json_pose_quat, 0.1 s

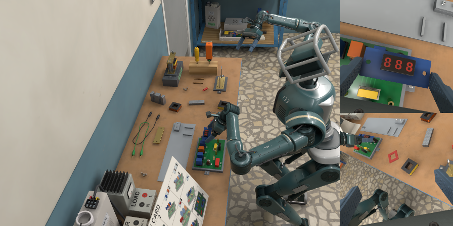R 331 -383 301, 42 67 -61, 62 -71 -34, 110. L 483 104 85, 55 -1 -83, -1 -100 0, 99. Base. Camera 301 1310 1357, 22 -71 -67, -97 -20 -11
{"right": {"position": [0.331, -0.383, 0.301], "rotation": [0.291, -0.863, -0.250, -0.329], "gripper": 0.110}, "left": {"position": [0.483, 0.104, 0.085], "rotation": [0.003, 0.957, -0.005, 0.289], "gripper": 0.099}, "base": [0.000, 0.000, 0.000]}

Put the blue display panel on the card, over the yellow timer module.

{"left": {"position": [0.442, 0.131, 0.084], "rotation": [0.002, 0.958, -0.004, 0.286], "gripper": 0.089}}
